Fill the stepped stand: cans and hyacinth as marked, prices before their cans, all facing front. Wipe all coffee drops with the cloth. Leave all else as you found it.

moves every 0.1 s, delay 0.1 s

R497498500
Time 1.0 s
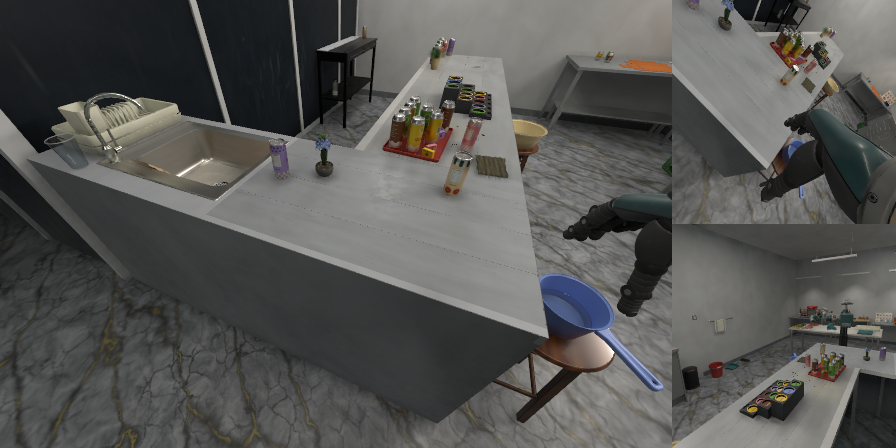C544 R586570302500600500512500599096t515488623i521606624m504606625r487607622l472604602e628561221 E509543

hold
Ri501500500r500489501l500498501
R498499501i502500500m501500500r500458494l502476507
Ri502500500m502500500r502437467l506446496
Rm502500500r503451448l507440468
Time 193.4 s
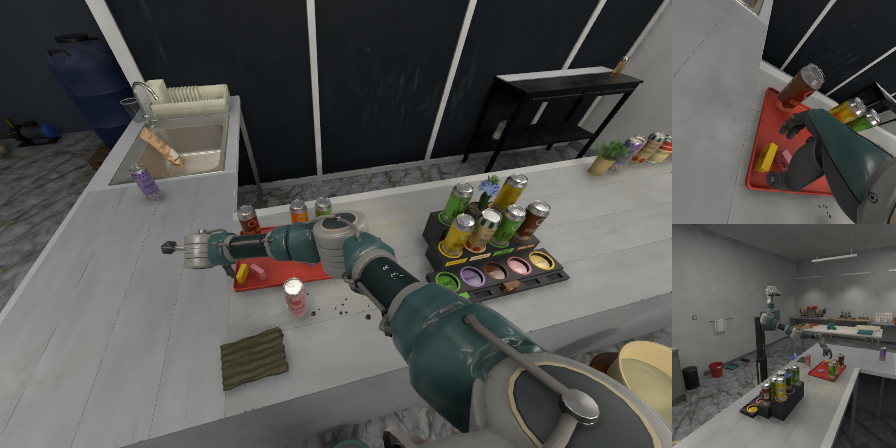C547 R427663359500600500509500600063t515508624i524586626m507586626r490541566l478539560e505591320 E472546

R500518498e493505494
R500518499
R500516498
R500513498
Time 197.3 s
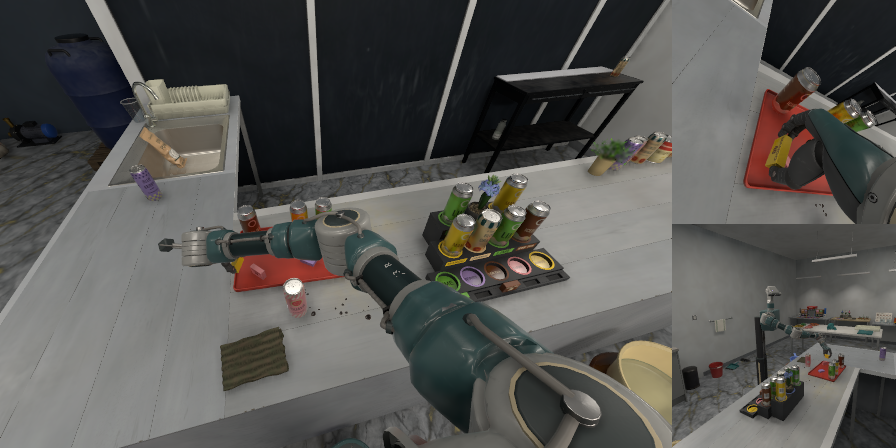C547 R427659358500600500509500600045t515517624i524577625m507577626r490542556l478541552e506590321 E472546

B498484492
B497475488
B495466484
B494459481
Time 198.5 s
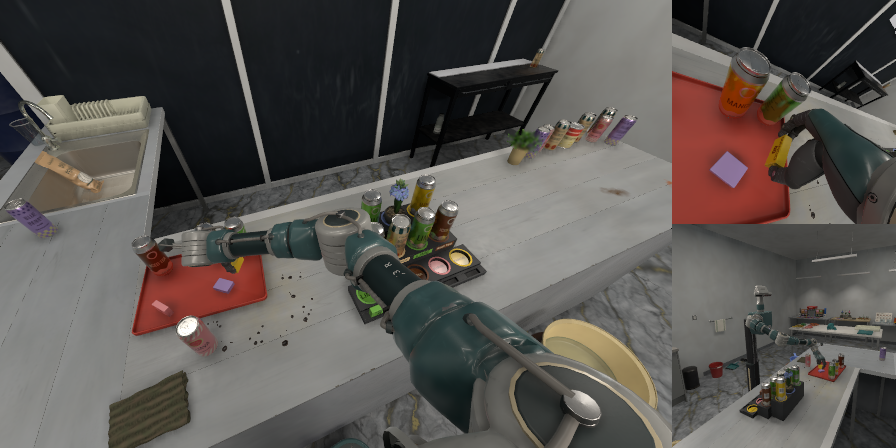C547 R427659358500600500509500600045t516517624i524577625m507577626r490543556l478541551e509590322 E472546

B493454478
B494460481
B496467484
B497476488
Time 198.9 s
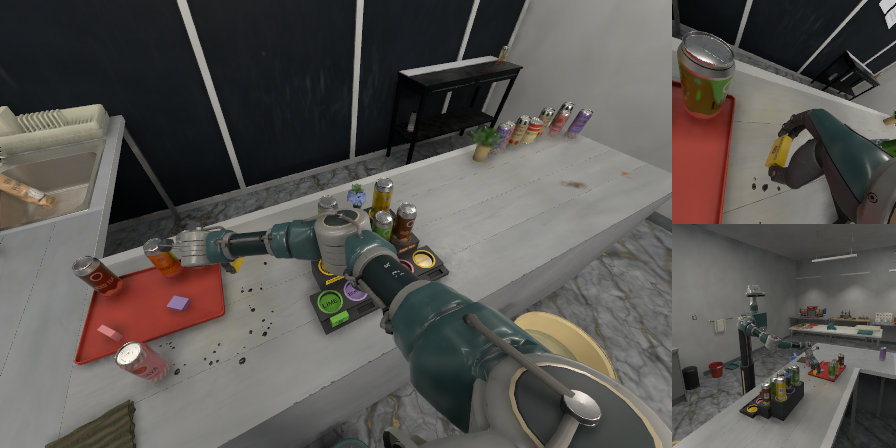C547 R426659358500600500509500600045t516517624i524577625m507577626r490543556l478541551e507590321 E472546

B498484492
B499493497
hold
hold
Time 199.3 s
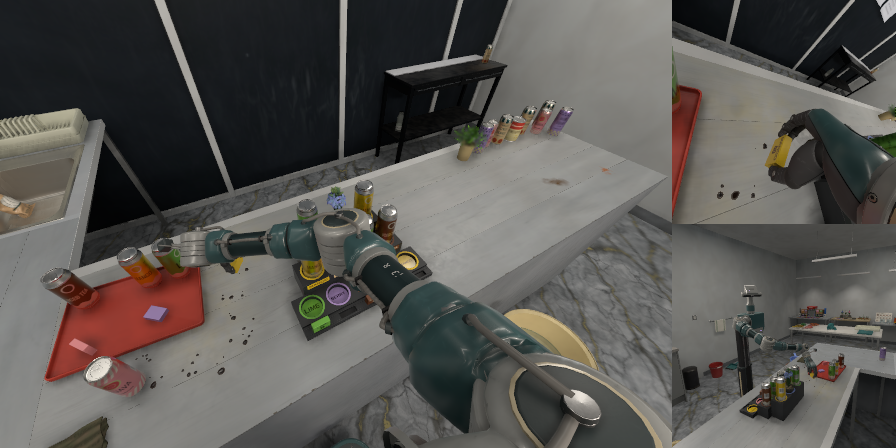C547 R426659358500600500509500600045t516517624i524577625m507577626r490543556l478541551e504590320 E472546

hold
hold
hold
hold
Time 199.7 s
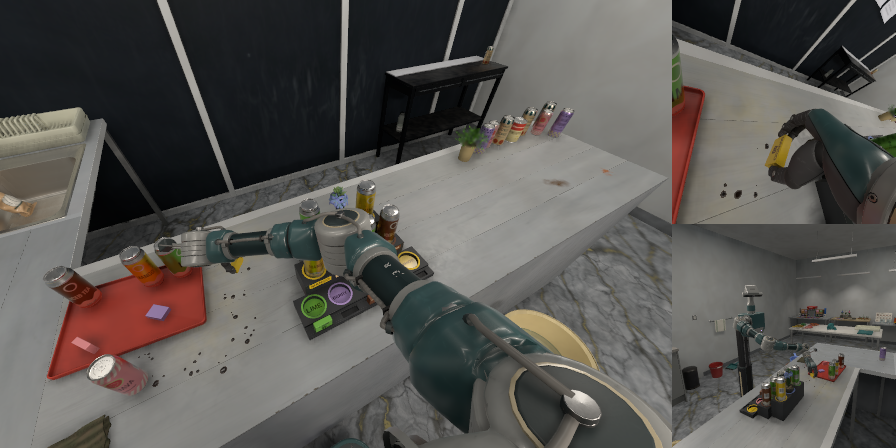C547 R427659358500600500509500600045t516517624i524577625m507577626r490543556l478541551e506590321 E472546

hold
hold
R500486498
R500472499500499500500
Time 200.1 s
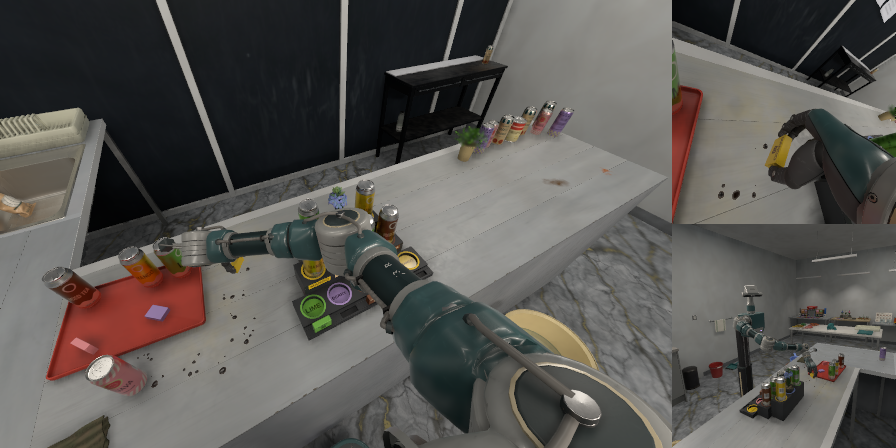C547 R427659358500600500509500600045t516517624i524577625m507577626r490543556l478541551e506589321 E472546

R500456499500494500500
R500449498500488500500e515476514
R501443499500484500500e519470516
R504443499500483500500e522469515
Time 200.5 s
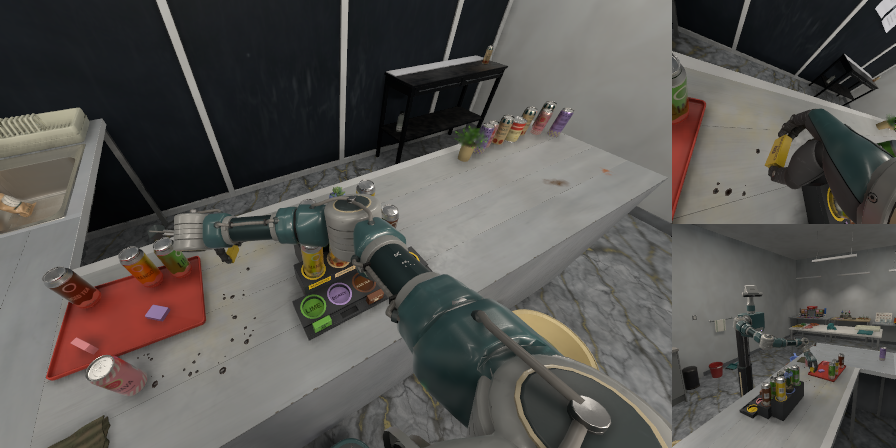C547 R427641358499600500498500600045t516517624i524577625m507577626r490543556l478541551e513580327 E472546

R515446498500482500500
R529453498500482500500t500515498
R544469498499482500500
R553484498499482500500
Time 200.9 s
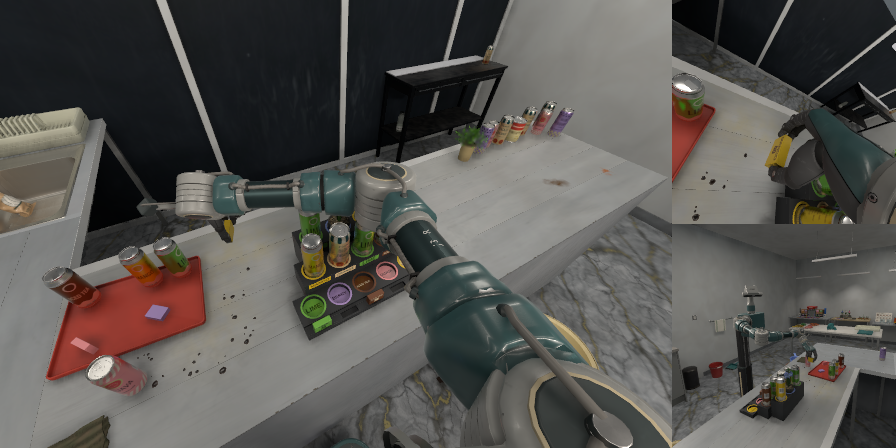C547 R433622358499600501476499597045t515517625i524577625m507577626r490543556l478541551e525572332 E472546

R557495498500481500500e571495498
R558499497500481499500e571495492
R558501497500482499500e567493487
R557501497500482500500
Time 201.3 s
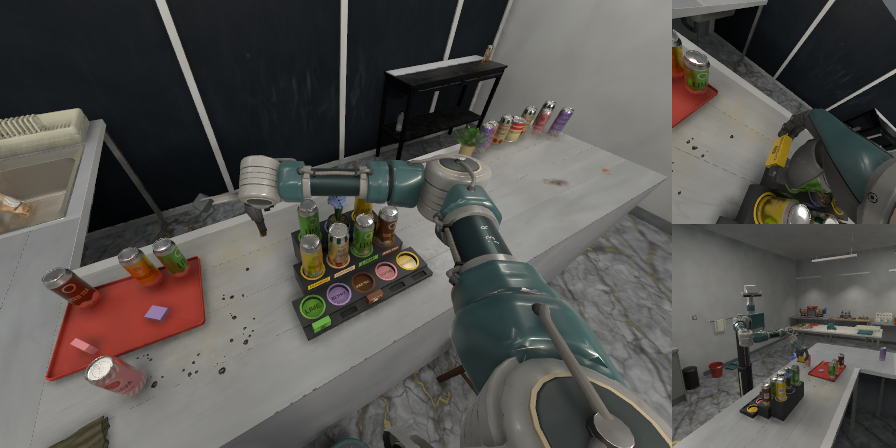C547 R456619358500600500451500587045t515517625i524577625m507577626r490543556l478541551e552569332 E472546

R557501497500482500500
R558500497500482500500
R558501498500482499500
R558501498500482499500
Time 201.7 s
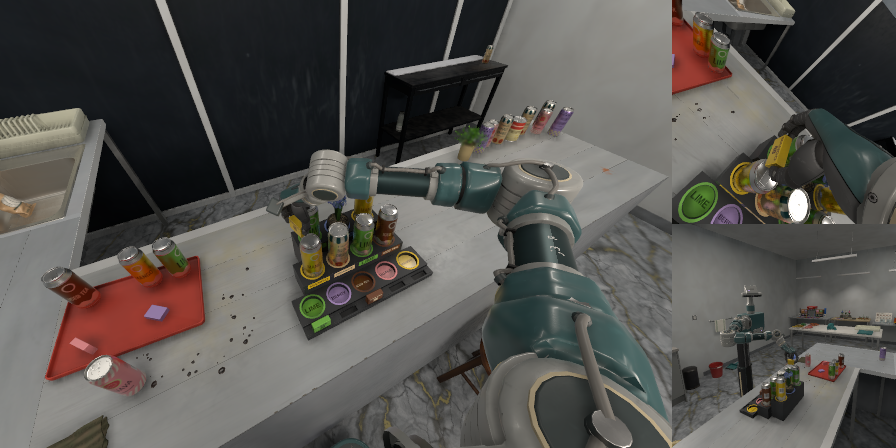C547 R479619358499600500431499572045t515517625i524577625m507577626r490543556l478541551e578566323 E472546

R558501498500482499500
R558501497500481500500
R558501498500481500500
R559500498500482500500
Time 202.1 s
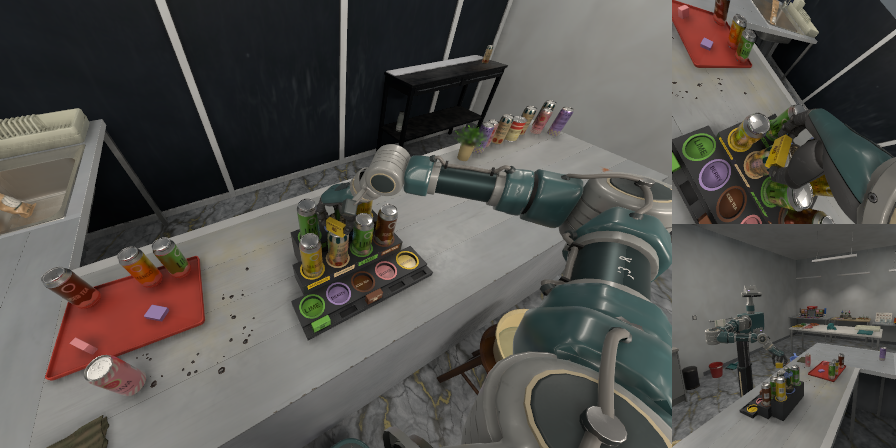C547 R506619358499600500413499549045t515517625i524577625m507577626r490543556l478541551e601562305 E472546

R559501497502482501500
R558501496503481502500
R558501496505480503500
R558500497506480503500
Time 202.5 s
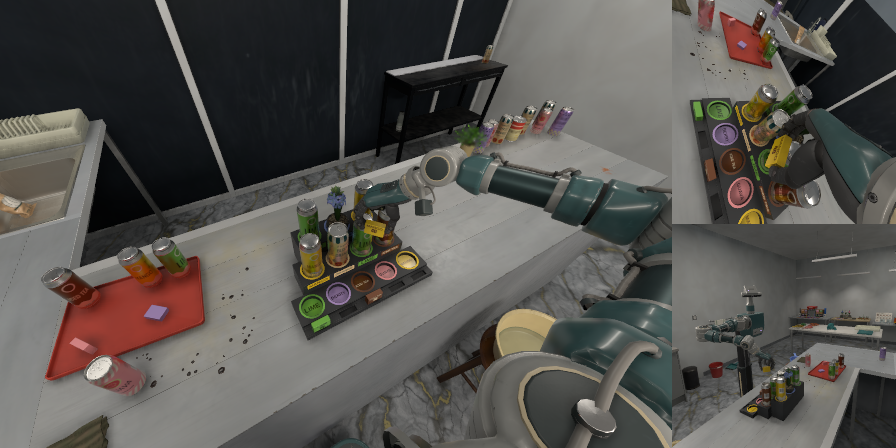C547 R530620359497600503403496525045t515517625i524577625m507577626r490543556l478541551e610558292 E472546

R559502497506481503500
R558505496506481503500
R553516496506481503500
R546528497507481502500t502515498i499494500m499492498
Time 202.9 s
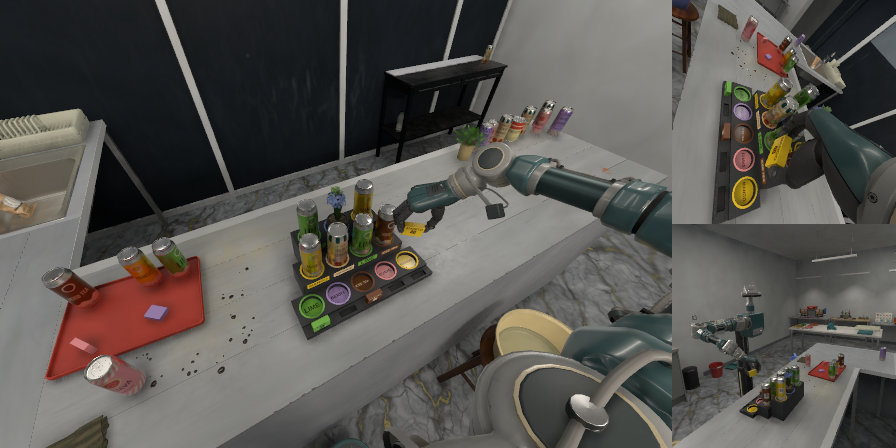C547 R554622359490599510401490499045t515517625i524577625m507577626r490543556l478541551e614555285 E472546

R532542497508481502500
R518551498508481501500
R507557498508481501500
R502557498508482501500
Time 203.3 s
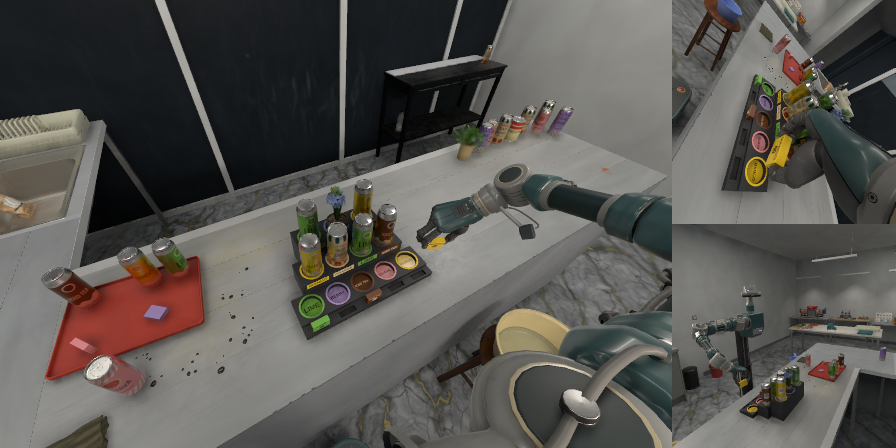C547 R565639359483597516405488472045t516517625i524578626m506577626r490543556l478541551e610559292 E472546

R500554498508484500500
R500548498508486500500e481517527
R500537498505491500500e483515521
R500525499t500514497i499493499e488514513
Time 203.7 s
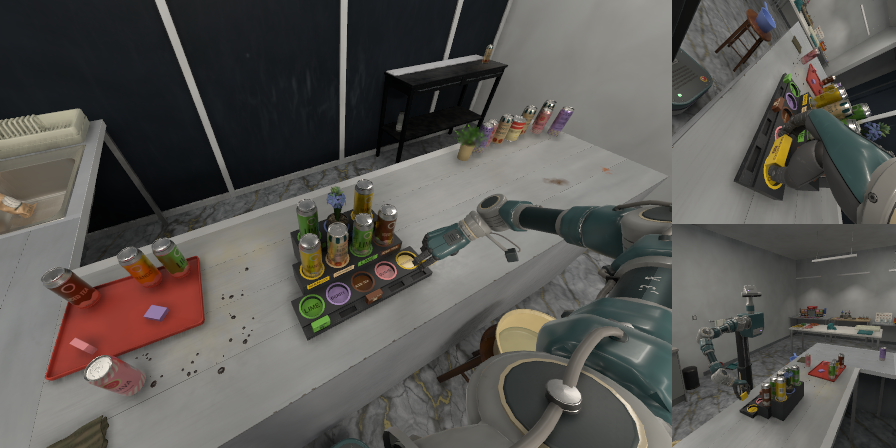C547 R566661358477595522413490451045t516517625i524578626m506577626r490543556l478541551e603566301 E472546

R499515497e493510507
hold
hold
hold
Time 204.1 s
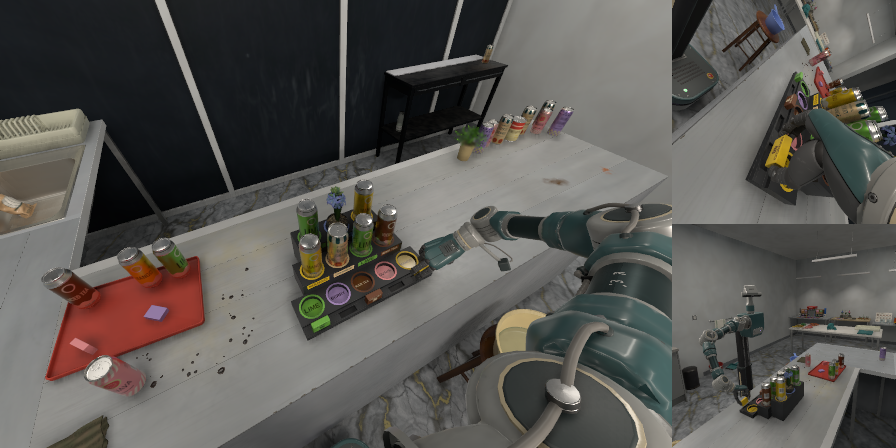C547 R566667358477595522414491450045t515517624i523577626m506577626r490543556l478541551e602568303 E472546

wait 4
R499498498
hold
R499498499
hold
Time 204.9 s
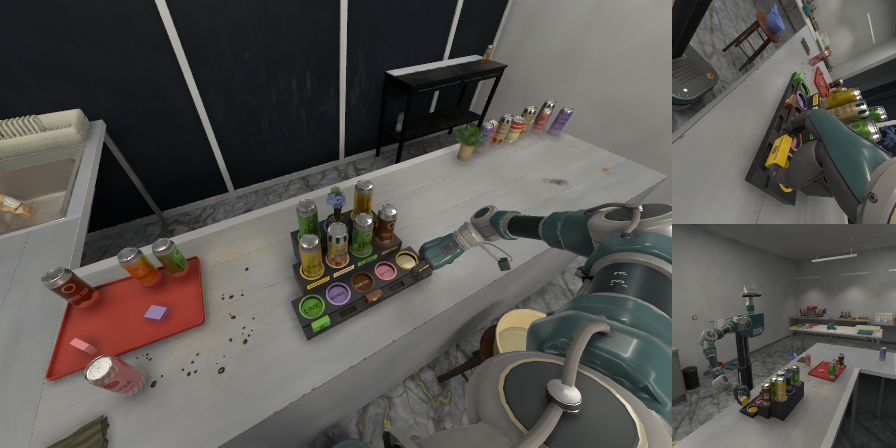C547 R566666358477595522414491450045t515517624i523577626m506577626r490543556l478541551e602568303 E472546

hold
R498502500500498500500
R496505501499497499500t499514498i500493499m501492498
R496507500
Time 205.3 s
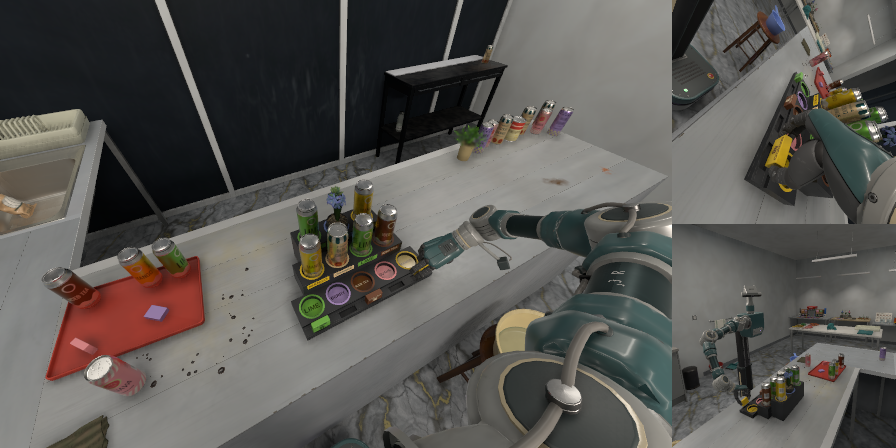C547 R565667359477595521415491448045t515517624i524577626m506577626r490543556l478541551e600569304 E472546

R498506499e496509503
R500505498e497508502
R501504498e497508502
R501502499e498507500
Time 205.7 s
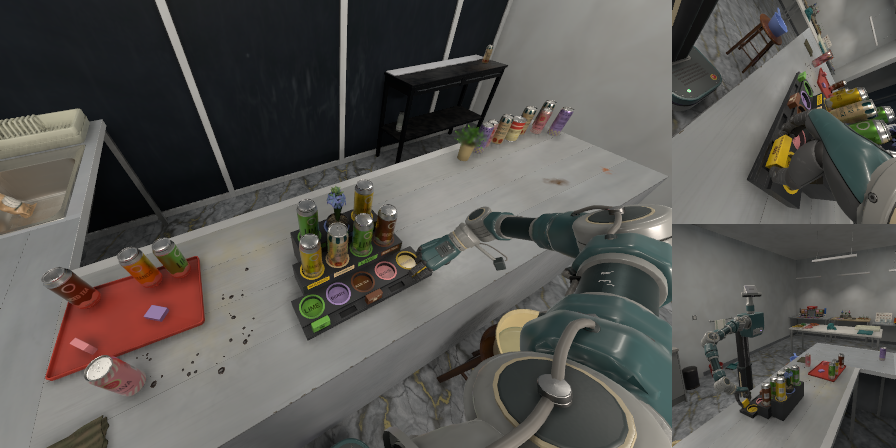C547 R565670359477595521415491448045t514517624i524577625m507577625r490543556l478541551e599571305 E472546

R502501499501501498500t502515498
R500500499502502495500
R498499498502502492500
R498499498498502491500
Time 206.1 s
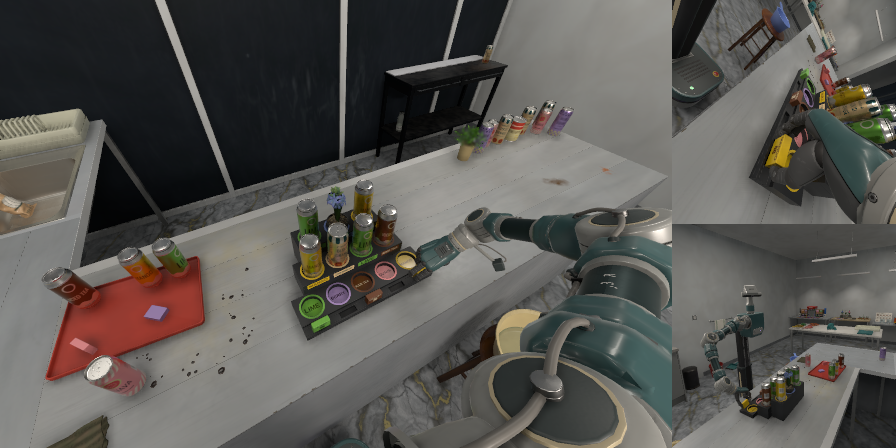C547 R565671359483596523414497449045t514517624i524577625m507577625r490543556l478541551e601571303 E472546

R498499499492501492500
R498500501488500493500
R497501502487500493500
R496501502487500493500
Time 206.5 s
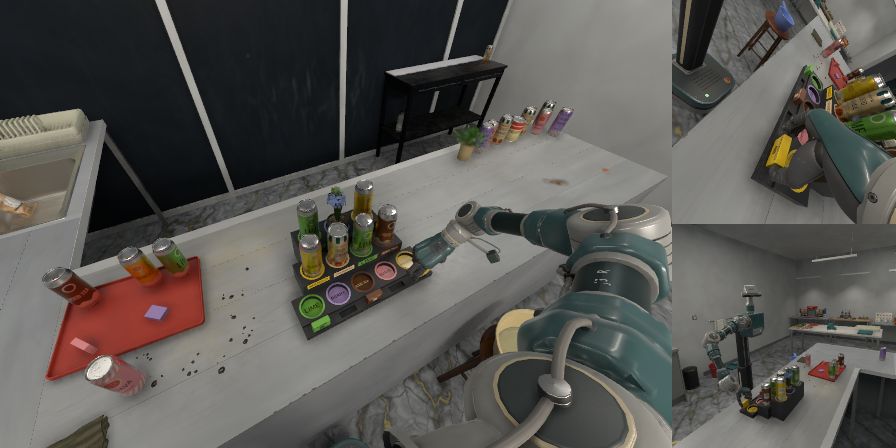C547 R565671360494599509413499450045t515517624i524577625m507577625r490543556l478541551e597573307 E472546

R496500502488500494500
R497501501493500496500
R497501500
R498501499
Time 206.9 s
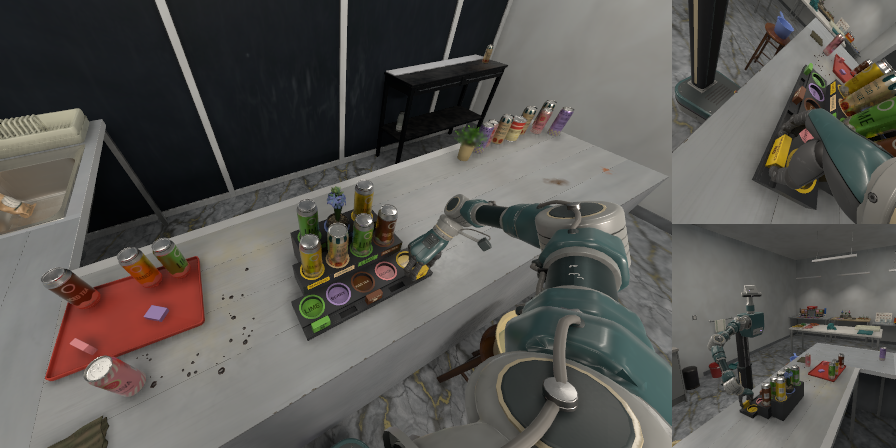C547 R564672360500600498413499450045t515517624i524577625m507577625r490543556l478541551e591576311 E472546

R499500499500500500500
R499500499t502515498m499492498
hold
hold
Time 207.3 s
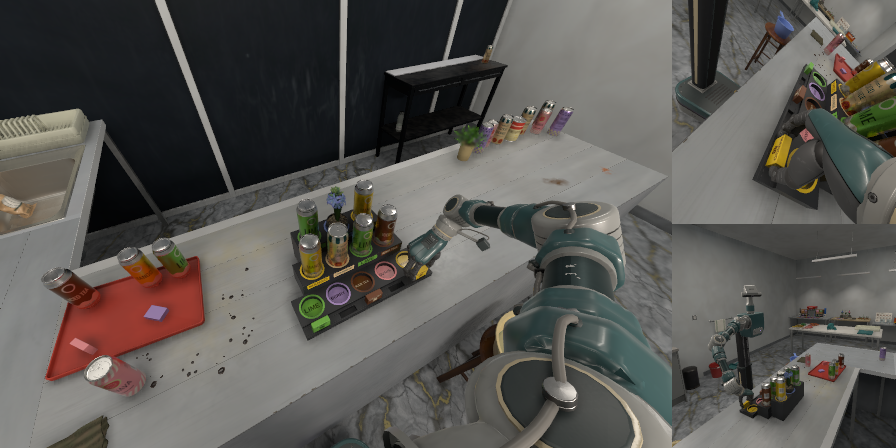C547 R564672361500600498413499450045t515517624i524577625m506577625r490543556l478541551e591576312 E472546

hold
Rt501511498i499495499m500494498
Rt500504500i500498500m500498500
Rt500499500i500501500m500501500
Rt500499500m500502500
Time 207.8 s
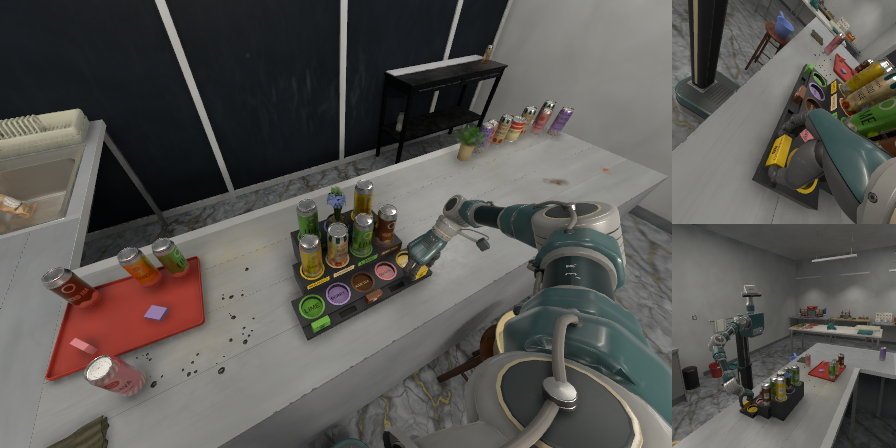C547 R564672361500600498413499450046t515516625i524578625m506577625r490543556l478541551e591576312 E472546

Rt500499500i500502500m500502500
Rt500498500i500503500m500502500
Rt500497500i500503500m500503500
Rr500499501l500499501
